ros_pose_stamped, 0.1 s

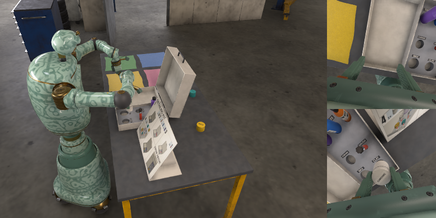R 414 -78 186, -1 -1 -100, -42 -91 1, 41. L 403 231 214, 18 0 -98, -1 -100 0, 79. Base. Camera 292 -1382 1160, 21 76 -61, 97 -25 1
right_pose: {position: {x: 0.4140, y: -0.0778, z: 0.1865}, orientation: {x: 0.976, y: -0.216, z: -0.005, w: 0.006}}
right_gripper: {position: 0.0409}
left_pose: {position: {x: 0.4033, y: 0.2308, z: 0.2137}, orientation: {x: 0.996, y: -0.006, z: 0.091, w: 0.001}}
left_gripper: {position: 0.0793}
base: {forward: 0.0000, left: 0.0000, turn_left: 0.000}

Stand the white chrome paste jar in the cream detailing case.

right_pose: {position: {x: 0.4345, y: -0.0325, z: 0.1800}, orientation: {x: 0.965, y: -0.261, z: -0.002, w: 0.001}}
right_gripper: {position: 0.0362}
left_pose: {position: {x: 0.4032, y: 0.2307, z: 0.2137}, orientation: {x: 0.996, y: -0.007, z: 0.091, w: 0.002}}
